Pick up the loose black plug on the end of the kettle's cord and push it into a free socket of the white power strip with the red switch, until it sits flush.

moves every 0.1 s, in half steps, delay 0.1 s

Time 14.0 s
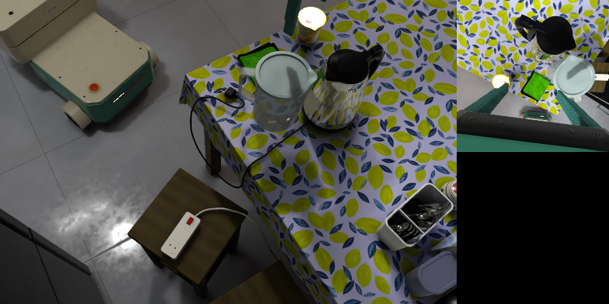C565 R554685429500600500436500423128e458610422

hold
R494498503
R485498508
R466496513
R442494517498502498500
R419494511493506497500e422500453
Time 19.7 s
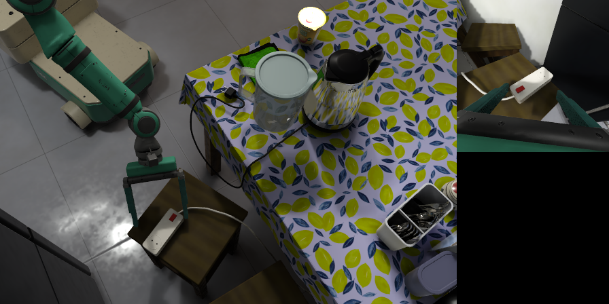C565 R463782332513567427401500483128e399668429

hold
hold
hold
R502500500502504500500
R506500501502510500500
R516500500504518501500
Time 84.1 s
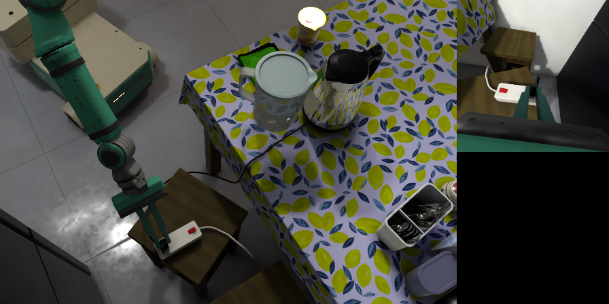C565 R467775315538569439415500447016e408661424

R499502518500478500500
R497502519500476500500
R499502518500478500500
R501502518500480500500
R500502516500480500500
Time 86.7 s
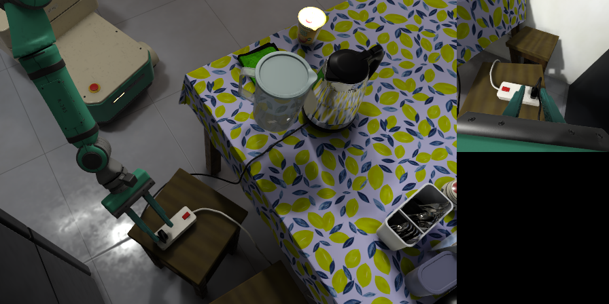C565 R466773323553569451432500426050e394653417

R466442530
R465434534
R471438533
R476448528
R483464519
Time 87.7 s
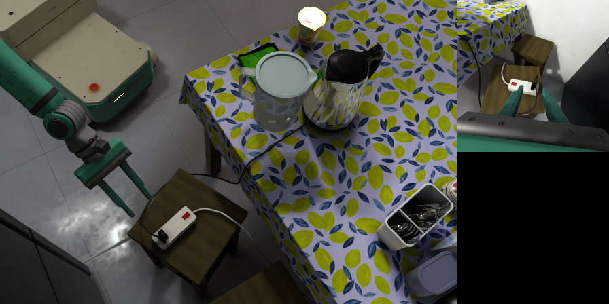C565 R454754333553569451432500426050e360644418

hold
hold
hold
hold
hold
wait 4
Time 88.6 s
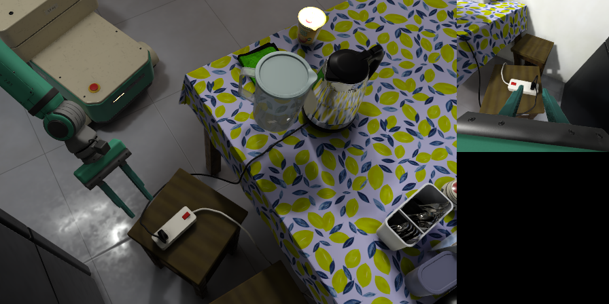C565 R454754333553569451432500426050e361643418

hold
hold
hold
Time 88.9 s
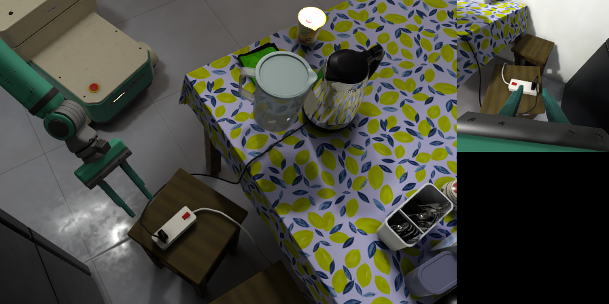C565 R455753333553569451433500426050e361643418

R498500498500500500500
hold
hold
hold
hold
hold
R502500502
R505500503
R504500501
hold
R498498500
done
